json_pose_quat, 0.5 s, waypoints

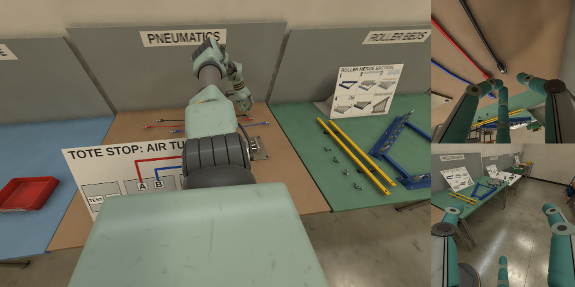R 318 -361 447, 83 43 -35, 28 -87 -40, 142, tips 0 -82 147, 71 41 147, -71 41 147. L 279 788 61, 41 -2 -91, -5 100 -4, 19, tips 0 36 146, 8 -4 146, -8 -4 146. Base. Head 85 49. Camera 29 79 579, 6 65 -76, 100 -9 0
{"right": {"position": [0.318, -0.361, 0.447], "rotation": [0.255, -0.821, -0.014, -0.511], "gripper": 0.142, "thumb": [0.000, -0.082, 0.147], "index": [0.071, 0.041, 0.147], "middle": [-0.071, 0.041, 0.147]}, "left": {"position": [0.279, 0.788, 0.061], "rotation": [0.209, -0.026, 0.977, -0.014], "gripper": 0.019, "thumb": [0.000, 0.036, 0.146], "index": [0.008, -0.004, 0.146], "middle": [-0.008, -0.004, 0.146]}, "base": [0.000, 0.000, 0.000], "head": [1.483, 0.856]}

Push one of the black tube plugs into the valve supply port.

{"right": {"rotation": [0.255, -0.820, -0.014, -0.512]}, "left": {"position": [0.278, 0.783, 0.039], "rotation": [0.209, -0.011, 0.978, -0.013], "index": [0.007, -0.004, 0.146], "middle": [-0.007, -0.004, 0.146]}}
